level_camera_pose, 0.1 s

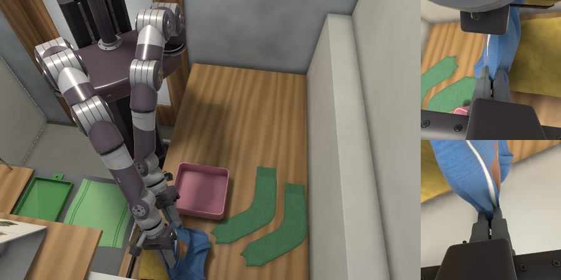R -135 989 214, 28 80 -53, 92 -38 -9, 8. L -125 992 340, 39 67 -63, -82 56 9, 7. Base. Camera 1957, -1 83 56, 100 1 0
R466747304528580447592462491008 L469748335539567437418556509007 B500500500

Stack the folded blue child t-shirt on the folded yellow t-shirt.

R463751303526580446593464492004 L465752335538567436417555509004
